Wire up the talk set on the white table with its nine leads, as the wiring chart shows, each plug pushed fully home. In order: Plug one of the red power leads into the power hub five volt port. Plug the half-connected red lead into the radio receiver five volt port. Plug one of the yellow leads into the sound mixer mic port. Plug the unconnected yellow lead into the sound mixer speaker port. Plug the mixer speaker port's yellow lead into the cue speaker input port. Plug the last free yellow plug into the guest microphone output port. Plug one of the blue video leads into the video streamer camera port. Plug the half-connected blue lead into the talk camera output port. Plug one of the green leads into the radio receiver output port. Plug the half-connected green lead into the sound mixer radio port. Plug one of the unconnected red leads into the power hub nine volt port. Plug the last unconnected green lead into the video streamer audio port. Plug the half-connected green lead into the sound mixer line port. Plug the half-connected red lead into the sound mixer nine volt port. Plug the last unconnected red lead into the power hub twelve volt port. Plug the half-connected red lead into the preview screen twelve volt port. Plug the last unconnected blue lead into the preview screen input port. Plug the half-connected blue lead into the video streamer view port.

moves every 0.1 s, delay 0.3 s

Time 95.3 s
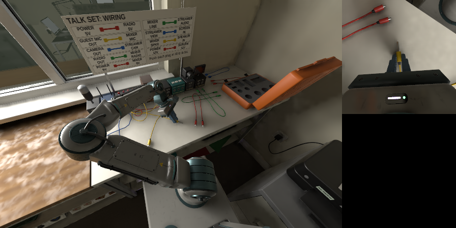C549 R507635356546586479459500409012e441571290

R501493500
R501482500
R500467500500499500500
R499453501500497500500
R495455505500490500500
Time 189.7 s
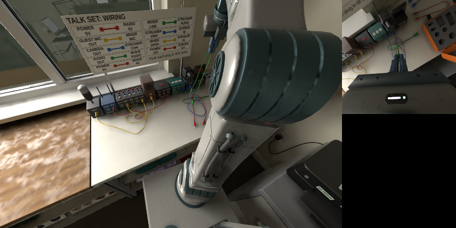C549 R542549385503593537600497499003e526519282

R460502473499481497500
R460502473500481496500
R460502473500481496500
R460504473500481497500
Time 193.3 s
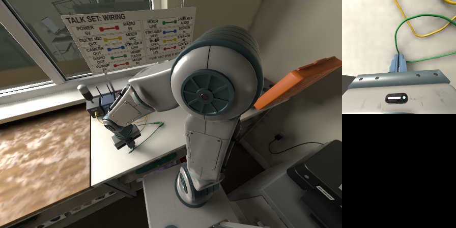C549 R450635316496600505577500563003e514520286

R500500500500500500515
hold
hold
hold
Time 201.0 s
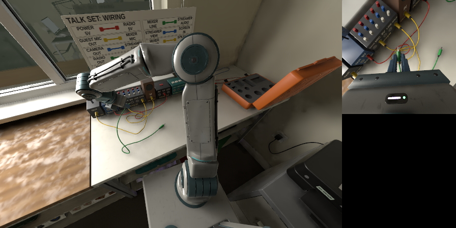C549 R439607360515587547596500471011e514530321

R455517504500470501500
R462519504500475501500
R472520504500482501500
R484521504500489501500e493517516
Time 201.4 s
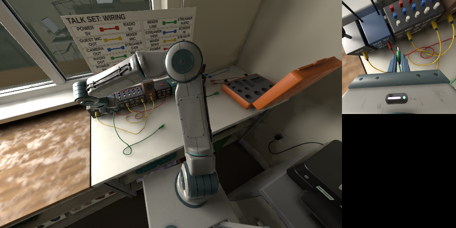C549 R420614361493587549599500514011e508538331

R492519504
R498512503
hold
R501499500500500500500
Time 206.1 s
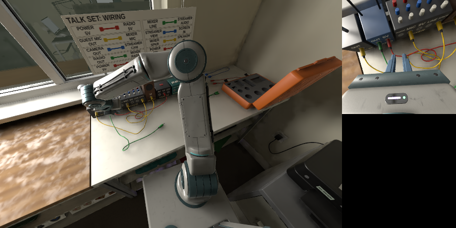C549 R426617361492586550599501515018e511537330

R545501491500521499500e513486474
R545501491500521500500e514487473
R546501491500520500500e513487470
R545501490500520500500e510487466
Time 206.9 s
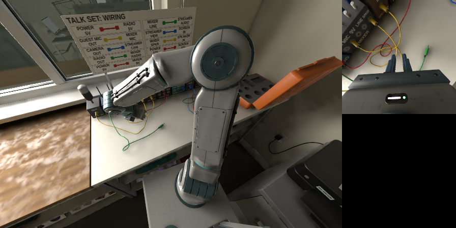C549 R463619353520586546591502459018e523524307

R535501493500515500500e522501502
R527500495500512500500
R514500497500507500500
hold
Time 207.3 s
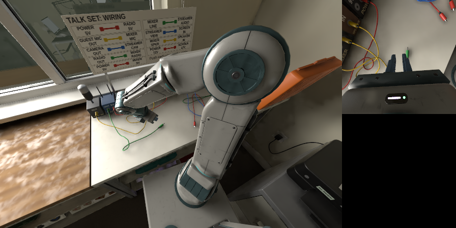C549 R480619349531586539577501436018e527520294

R501500500
hold
R501502499500500499506
R501510497499500499500
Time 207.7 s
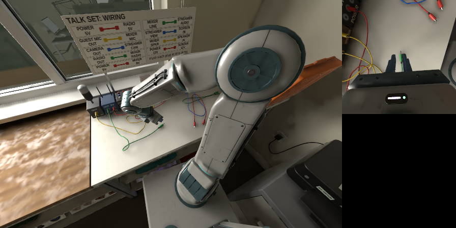C549 R485620348534587537571502430018e532521296

R501519495498500499497e478497491
R501524497e482500502
R500525499e491504520
R500524500500499500500e498507530
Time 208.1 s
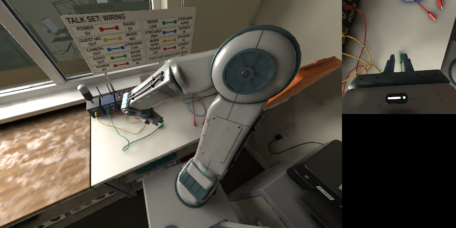C549 R485622347535587536571500430024e530521295

R500520499
R500512499
R500505500
hold
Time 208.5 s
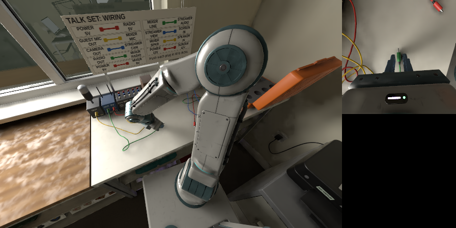C549 R486632347535586536572499430021e525522300

hold
R500500500500500500480
hold
hold
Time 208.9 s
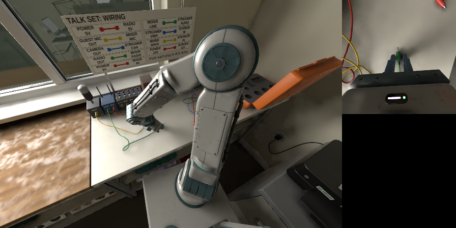C549 R486634347535586536572500430021e525523305

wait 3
R500498500
R500487500
R500476501e500491465
R499471501e504493467
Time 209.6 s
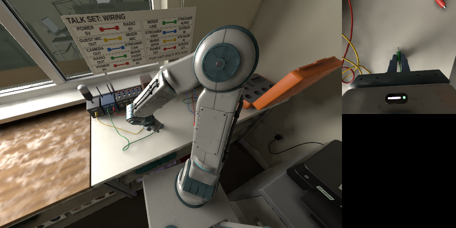C549 R486634347535586536572500430011e525523305

R499472501e515498487
R498471501500499500500
R494472503500496500500
R478479510500487500500
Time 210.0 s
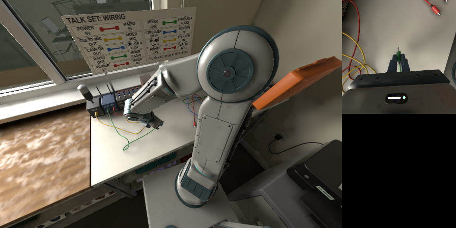C549 R485626347535587536572500431011e525520294

R462488516500478499500
R455496518500474500500
R455502518500474501500
R454505519500473501500
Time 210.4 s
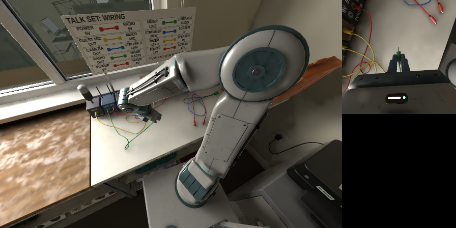C549 R481616348532587538577500436011e533521297

R449506520500471501500
R448507521500470501500
R448508521500469501500e495520551
R447507521501469501500e494523549
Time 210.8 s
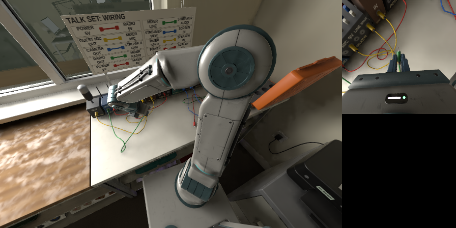C549 R463615356516587547595499468011e525522300

R448507521501470501500e492525547
R454509518500474501500
R463512515500479501500
R476516511500486501500
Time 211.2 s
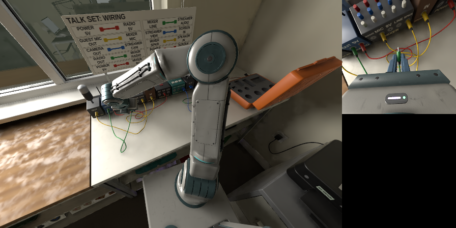C549 R442618364495587549599499510011e523529320

R487520507500493501500
R495516504
R499507502500499500500
hold
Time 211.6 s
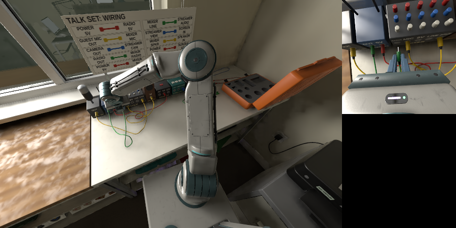C549 R427622371481587546592500539011e519538334

hold
hold
R500500501
R501498503
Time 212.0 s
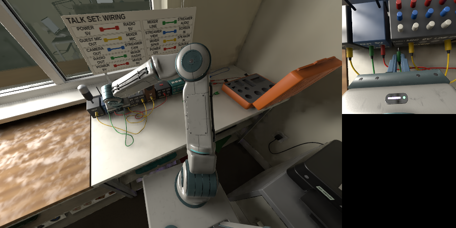C549 R425626372479587545591500542011e517540336

R501498505
R500498506
R498500506
R497500505e499505505
R497500505e499504505
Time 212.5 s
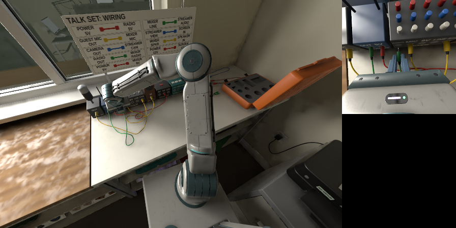C549 R426626373479587545591500542011e518540336

R497500506501500501500e499503504
R497500506
R497500506
R497500507
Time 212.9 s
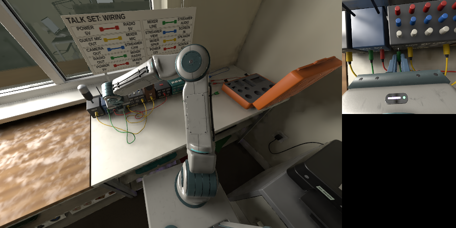C549 R425625375480587545591500541011e517542338

R496500509
hold
R498500503
R499500501
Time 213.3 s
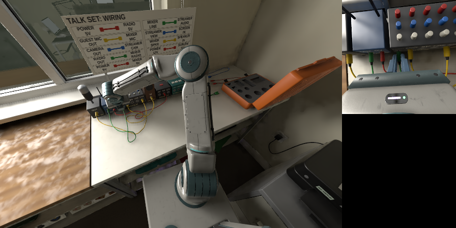C549 R424626377479587545591500541011e517543339

R500500500
hold
hold
R499499502
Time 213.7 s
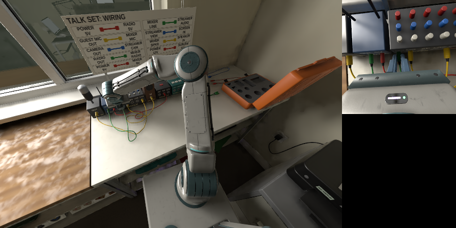C549 R424626378479587545591500541011e517543339

R498499504500500499500
R497499506
R496499508
hold
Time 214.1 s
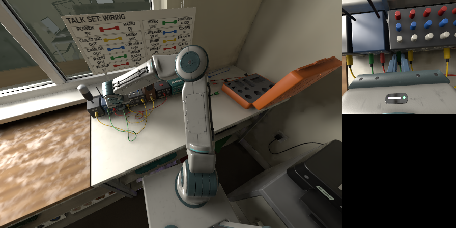C549 R424626378479587545591500541011e517543339

R500500501501500501500
hold
hold
hold
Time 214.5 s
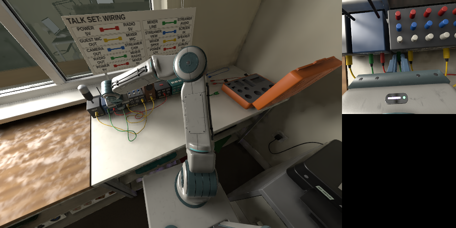C549 R424626378481588544591499541011e516543340

hold
hold
R500500500500500500500
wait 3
R500500500500500500514
R500500500500500500507
hold
hold
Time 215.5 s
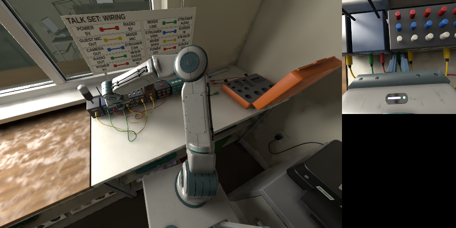C549 R424626377480587545591500541011e517543339

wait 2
R501496498
R503486494501500501500
R510478489501496500500
R521479486502487498500
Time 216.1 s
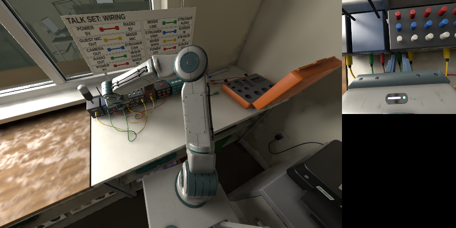C549 R424626377480587545591500541018e516543339

R532485487502479496500e543490486
R537493489503473495500e551497492
R538499492504470494500e554505498
R538501492505469495500e556512501
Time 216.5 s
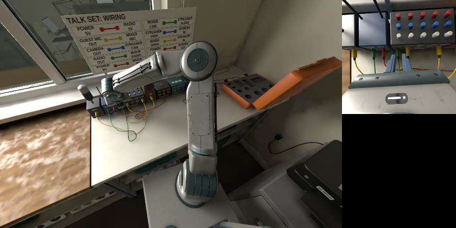C549 R428619374477586545588498548018e523538333

R538501492506470496500e559520503
R538500492506470496500
R537501493506470497500
R537501493506470497500
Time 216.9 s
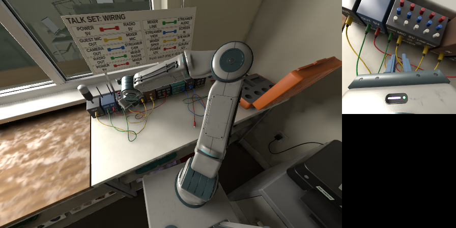C549 R443617369467586538561489578018e544539331

R538501492507470498500
R538501492507470499500e557554502
R541501492506470499500
R546502492503469499500
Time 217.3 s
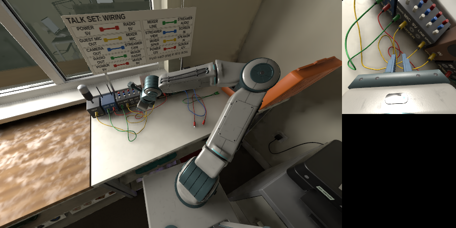C549 R459618366457585529523479595018e569551333

R550502490501470499500
R553502490498472499500e536560489
R555502489495474498500e527549487
R556503489492477496500e519538488
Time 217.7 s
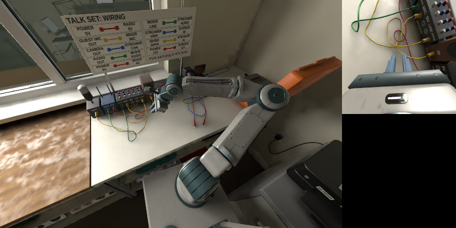C549 R476618363448584515481471594018e591574332

R556503488491479494500e514526488
R556502489491479493500e510518490
R556502489491480493500e508512490
R556502489492480492500e507501488
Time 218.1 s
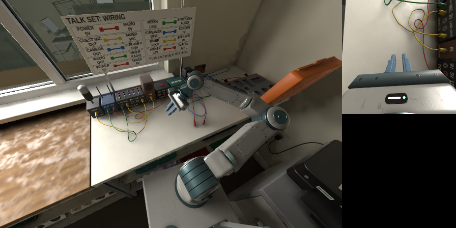C549 R499619358448585491448477582018e604595326

R551503490493482492500e506484483
R540502492495486493500e503474483
R527501495496491495500e501476487
R513500498498495497500e499486495
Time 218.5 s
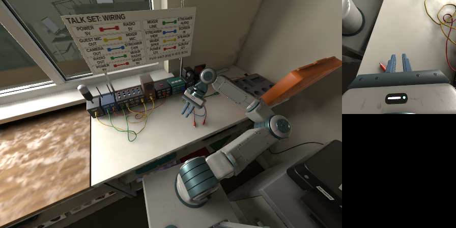C549 R522620353461586469425490566018e608601321

hold
hold
hold
R503510498499500499511e500493495
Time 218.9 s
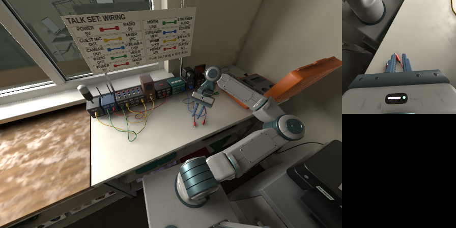C549 R534620351471587459416498554018e609593315

R505520497499499498500e502490490
R504527497e501485488
R502528499e501492492
R501525500e501500497
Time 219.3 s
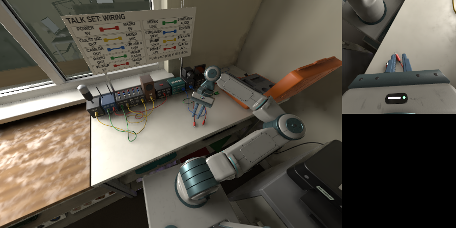C549 R534621351473587458416499554020e609592314

R500518501
R500510500
hold
R500500500
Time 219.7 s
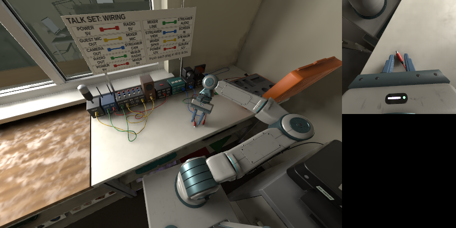C549 R535632350474587457415501553029e610589311

hold
R500500500500500500472
hold
hold
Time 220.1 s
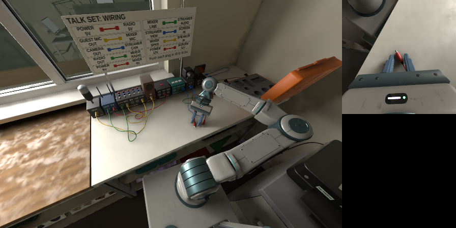C549 R535635350474587458415501553029e610590311

hold
hold
hold
R500498500
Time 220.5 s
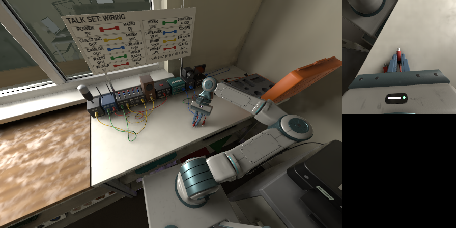C549 R535635350474587458415501553011e610590311

R500488500
R499474500
R499458500
R499447500
R500440501499501500500e485458493
R497441502499503500500e483455490
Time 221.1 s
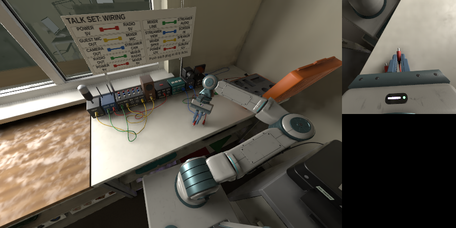C549 R535630350474587458415500553011e610588311

R489455507500512500500
R482475513500521500500
R478500518499528500500
R475519520500531501500
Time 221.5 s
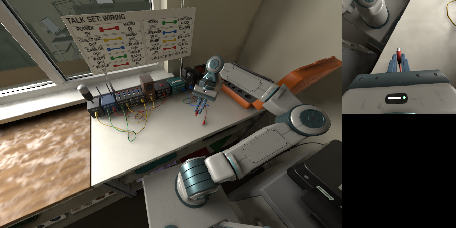C549 R535607351473587458416501555011e604572308

R475529520500532501500
R475530520501532500500
R475528521501531500500
R475524522501531500500
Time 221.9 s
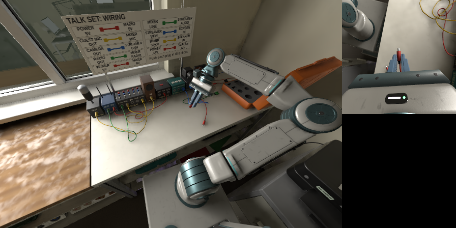C549 R526604357461587469440501580011e601564305

R475519523500532501500
R474514524500532500500
R474510525501532500500
R474506526501532500500
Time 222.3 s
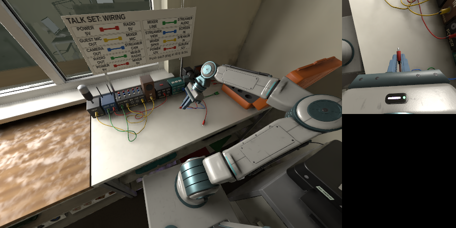C549 R516615366451587489480501598011e598559303

R474502527501532500500
R474500528500532500500
R474500528500532500500
R475501528500531500500
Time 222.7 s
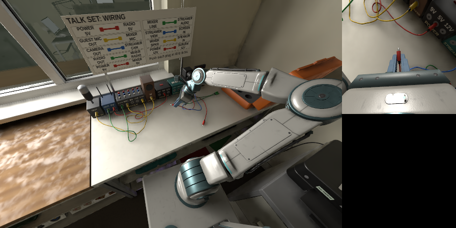C549 R505620376452587512525501597011e586546303

R474501528500531499500
R475501528500531499500e429478505
R477502525501528499500e441487508
R482507521501522500500e455495512
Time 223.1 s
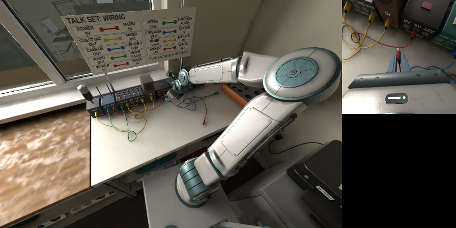C549 R494620387462587531564501577011e562531304

R488514514501514500500e469500513
R493517509e482503513
R498512504500502500500
R500505501
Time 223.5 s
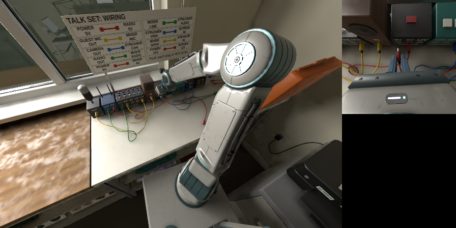C549 R485621397477587543588500547011e538525308

hold
hold
hold
hold
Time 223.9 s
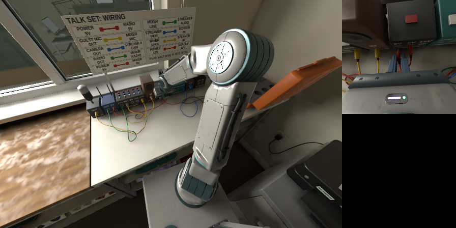C549 R483626400479587545591500542011e534526311

hold
R499500502500500499500
R499499504
R498499506
R498500506
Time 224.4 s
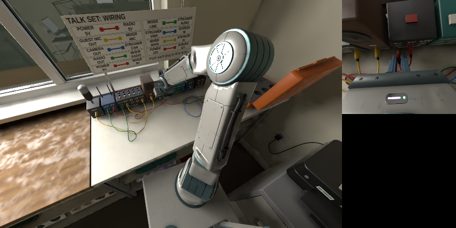C549 R483626400479587545591500542011e534526311

R498500505
R497500506
R497500507
R496500508
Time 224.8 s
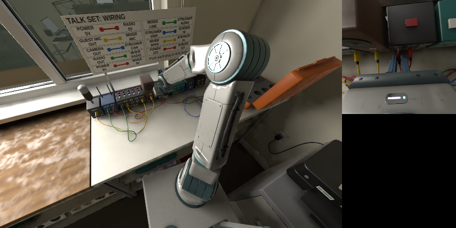C549 R483626402480587545591499542011e533527313

R496500508
R496500508
R498500505
R500501501500500500500
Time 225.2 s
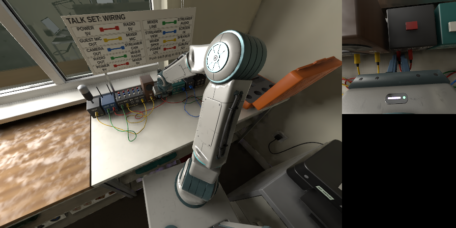C549 R482626404480587544591499542011e533527315

hold
hold
R499500501
hold
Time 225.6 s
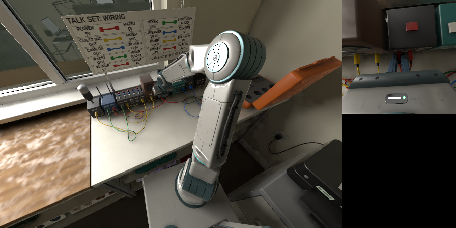C549 R482626404481588544591499542011e533527315

hold
R500500500
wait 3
R500500500500500500515
R500500500500500500507
hold
hold
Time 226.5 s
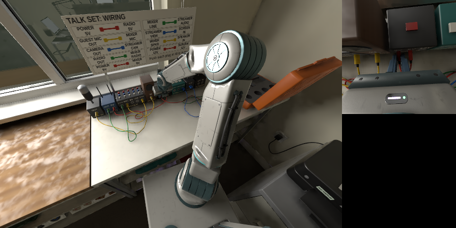C549 R482626404481588544591499542011e533527315

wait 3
R502492496501500501500
R506481492501501501500
R521477493501508500500
R539483499500517500500
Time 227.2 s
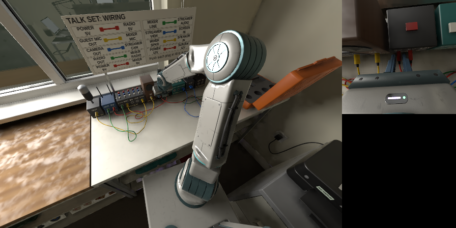C549 R482626404481588544591499542018e533527315

R553492505499524501500
R559498510500527501500
R560502512500528500500
R560502512500528500500
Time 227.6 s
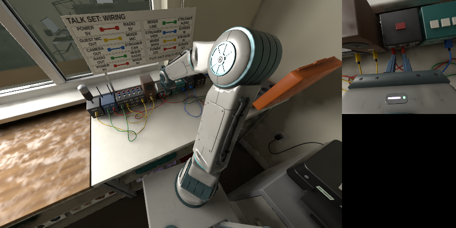C549 R490618401485587547595499531018e533524306

R560501512500528500500
R560502512500528500500e507504511
R560502513500528499500e509506514
R561502513500529499500
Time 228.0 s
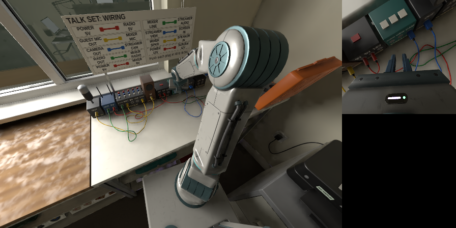C549 R514618406503587549600501493018e532523304

R559501513500528500500
R559501512500528500500
R560502512500528499500
R559502512500528499500
